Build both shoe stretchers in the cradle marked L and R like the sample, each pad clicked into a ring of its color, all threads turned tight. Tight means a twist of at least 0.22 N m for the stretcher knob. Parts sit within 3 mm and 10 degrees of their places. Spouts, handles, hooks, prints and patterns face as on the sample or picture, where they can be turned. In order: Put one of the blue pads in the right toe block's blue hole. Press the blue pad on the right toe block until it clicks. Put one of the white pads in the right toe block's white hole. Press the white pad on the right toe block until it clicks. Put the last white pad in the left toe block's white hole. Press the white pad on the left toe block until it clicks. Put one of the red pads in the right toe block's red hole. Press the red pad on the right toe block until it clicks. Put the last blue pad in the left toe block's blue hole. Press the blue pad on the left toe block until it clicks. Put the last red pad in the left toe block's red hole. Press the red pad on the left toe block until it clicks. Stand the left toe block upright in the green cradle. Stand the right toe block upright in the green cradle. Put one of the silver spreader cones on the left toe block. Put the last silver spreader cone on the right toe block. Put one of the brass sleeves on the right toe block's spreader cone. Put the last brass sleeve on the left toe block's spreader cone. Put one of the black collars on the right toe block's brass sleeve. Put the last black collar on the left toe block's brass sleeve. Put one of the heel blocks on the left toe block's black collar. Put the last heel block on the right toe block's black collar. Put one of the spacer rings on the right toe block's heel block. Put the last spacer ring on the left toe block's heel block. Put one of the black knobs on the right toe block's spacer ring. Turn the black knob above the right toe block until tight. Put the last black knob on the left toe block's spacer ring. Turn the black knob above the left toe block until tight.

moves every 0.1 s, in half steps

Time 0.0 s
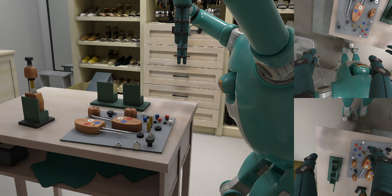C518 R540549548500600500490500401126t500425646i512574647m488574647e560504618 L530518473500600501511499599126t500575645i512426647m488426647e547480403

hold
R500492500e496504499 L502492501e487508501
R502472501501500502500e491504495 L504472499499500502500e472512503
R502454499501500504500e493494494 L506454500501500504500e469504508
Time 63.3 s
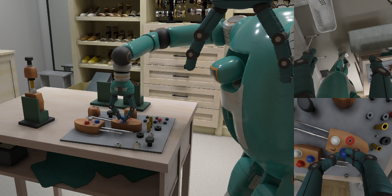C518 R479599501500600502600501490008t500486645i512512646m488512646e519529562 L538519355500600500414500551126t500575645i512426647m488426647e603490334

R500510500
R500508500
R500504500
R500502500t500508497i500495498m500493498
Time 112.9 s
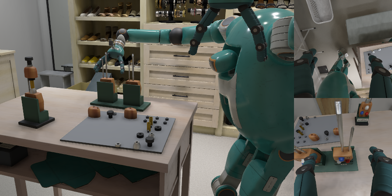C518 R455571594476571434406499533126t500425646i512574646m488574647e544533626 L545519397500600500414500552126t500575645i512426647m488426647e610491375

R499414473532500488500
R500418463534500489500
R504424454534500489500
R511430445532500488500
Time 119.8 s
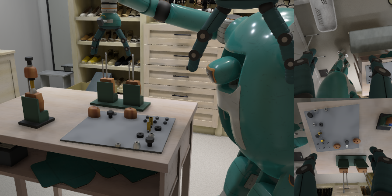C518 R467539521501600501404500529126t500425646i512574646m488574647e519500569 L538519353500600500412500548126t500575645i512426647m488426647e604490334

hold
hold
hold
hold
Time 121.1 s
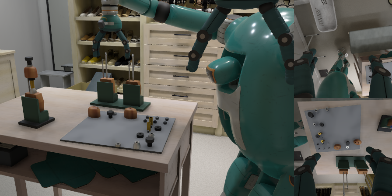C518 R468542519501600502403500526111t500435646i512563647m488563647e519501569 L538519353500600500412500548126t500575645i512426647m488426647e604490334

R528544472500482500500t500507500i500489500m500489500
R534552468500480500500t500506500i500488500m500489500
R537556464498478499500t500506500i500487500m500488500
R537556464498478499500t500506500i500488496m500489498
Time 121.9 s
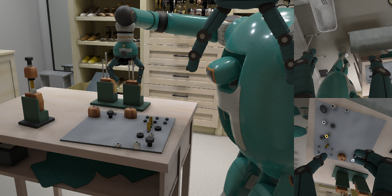C518 R484565504500600501400500493063t500452646i512532633m488534636e517513569 L538519353500600500412500548126t500575645i512426647m488426647e604490334

R537558464500476500500t500510491i500497498m500490495e491522487
R537558464498476499500t500510487i500496499m500497498
R537556464498478499500t500511488i500496499m500496499
R539558463500478500500t500509493
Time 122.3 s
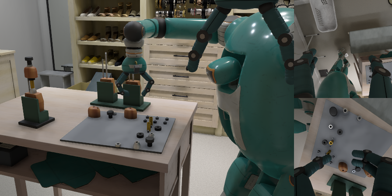C518 R492578496500600501403500475043t500466632i512527631m488527631e515519566 L538519353500600500412500548126t500575645i512426647m488426647e604490334

R539558465500476500500t500507497
R537558464500476500500t500500503
R537560464500478500500t500500502i500494498m500494498
R534560466500478500500t500503499i500499500m500499500
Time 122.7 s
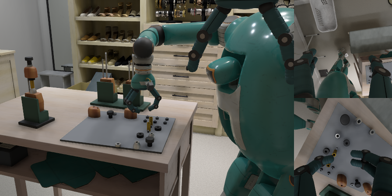C518 R500591488499600501409500458036t500470631i512524630m488524630e513527560 L538519353500600500412500548126t500575645i512426647m488426647e604490334

R531556471500478500500t500504498i500501501
R528548474498482499500
R522536481498486499500
R514524487500490500500m500501500
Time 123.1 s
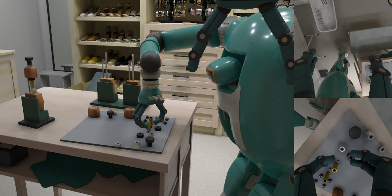C518 R506602482500600501416500446032t500474630i512524631m488523630e512534555 L538519353500600500412500548126t500575645i512426647m488426647e604490334

R508516494
R503508497500498500500
hold
hold
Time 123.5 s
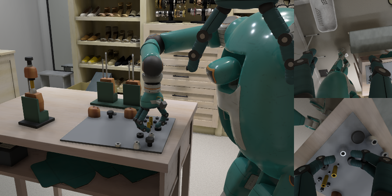C518 R507604481500600501417500444032t500475629i512524631m488524630e512535554 L538519353500600500412500548126t500575645i512426647m488426647e604490334

hold
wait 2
R499514502
R499528504
R499538502
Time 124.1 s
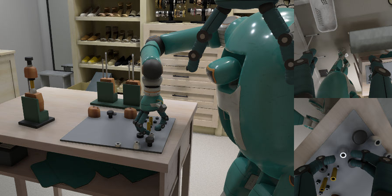C518 R507608481500600501417500444032t500475629i512524631m488524630e512537554 L538519353500600500412500548126t500575645i512426647m488426647e604490334

R500540500
R500532500e502512494
R500522500
R500510500
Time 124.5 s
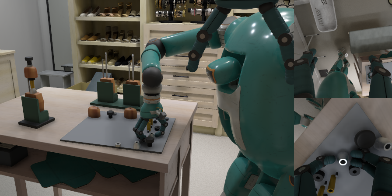C518 R507614481500600501417500444032t500475629i512524630m488524630e513540554 L538519353500600500412500548126t500575645i512426647m488426647e604490334

R502504501
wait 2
Rt500505500i500495500m500496500
hold
Rm500496500
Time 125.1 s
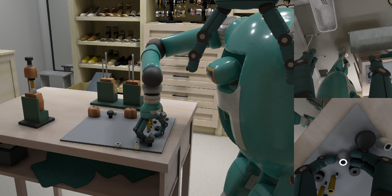C518 R507614481500600501417500444026t500478629i512521630m488522630e513540554 L538519353500600500412500548126t500575645i512426647m488426647e604490334

Ri500496501m500496501
Rt500502501i500496501m500496501
Rt500502501i500496501m500496501
Rt500500501i500495500m500495500
Rt500501499i500499499m500499499
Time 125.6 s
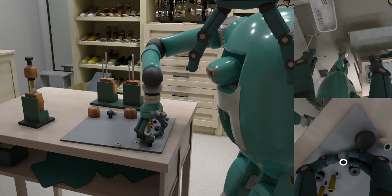C518 R507614481499600501417500444020t500480630i512516631m488517631e513540554 L538519353500600500412500548126t500575645i512426647m488426647e604490334

Rt500505497i500496498m500496498
Rt500510495i500493496m500493496
Rt500510495i500492496m500492496
Rt500511495i500491496m500491496
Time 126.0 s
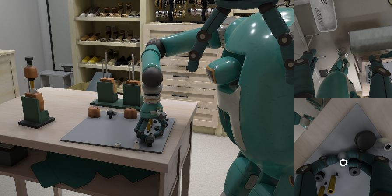C518 R507614481499600501417500444018t500481628i512516630m488517630e513540554 L538519353500600500412500548126t500575645i512426647m488426647e604490334

hold
hold
R499498502
R499492502
R500480500t500509496i500491496m500491496
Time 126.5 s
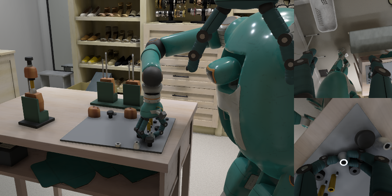C518 R507613482500600501417500444018t500481629i512516630m488517630e513540554 L538519353500600500412500548126t500575645i512426647m488426647e604491334

R500466500t500507497i500493497m500493497
R498446508500496500500
R495430519501492498500
R490422535501490498500
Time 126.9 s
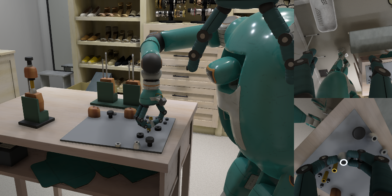C518 R506600484500600501420500440018t500481629i512516631m488517630e512533557 L538519353500600500412500548126t500575645i512426647m488426647e604490334

R487422548500490500500
R484424558500488500500
R483426564502488499500
R482430568502488501500e532444558
